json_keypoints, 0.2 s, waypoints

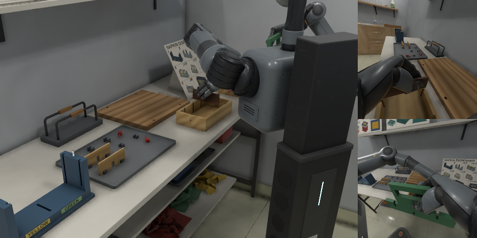R 319 -158 353, -36 56 -75, 84 54 0, 6, tips 17 34 124, 24 57 125, 6 57 125, -13 55 121. L 543 57 120, 58 42 -70, 52 -85 -7, 0, tips 17 -38 124, 24 -55 124, 6 -54 125, -13 -54 121. Base. Camera -870 828 708, 82 -39 -41, -42 -91 1
{"right": {"points": [361.5, -224.8, 442.7, 307.6, -165.2, 352.6, 329.5, -151.0, 352.6], "thumb": [16.7, 34.3, 123.6], "index": [24.4, 56.9, 125.3], "middle": [5.6, 56.7, 124.6], "ring": [-13.3, 55.5, 120.8]}, "left": {"points": [473.6, 7.5, 204.1, 548.2, 48.9, 119.0, 537.7, 65.8, 120.4], "thumb": [17.0, -38.5, 123.6], "index": [24.2, -55.1, 124.4], "middle": [5.6, -54.4, 125.4], "ring": [-13.2, -54.1, 120.7]}, "base": [0.0, 0.0, 0.000]}

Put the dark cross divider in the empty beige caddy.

{"right": {"points": [361.4, -224.7, 443.3, 310.1, -163.4, 353.3, 326.9, -152.6, 353.3], "thumb": [19.6, 62.2, 112.5], "index": [23.4, 39.3, 118.1], "middle": [5.6, 51.5, 122.5], "ring": [-13.3, 50.7, 118.7]}, "left": {"points": [473.3, 7.2, 199.9, 547.0, 49.2, 114.4, 536.6, 66.2, 116.2], "thumb": [20.1, -65.7, 111.5], "index": [23.2, -37.2, 115.7], "middle": [5.6, -43.9, 120.4], "ring": [-13.3, -51.7, 119.8]}, "base": [0.0, 0.0, 0.001]}
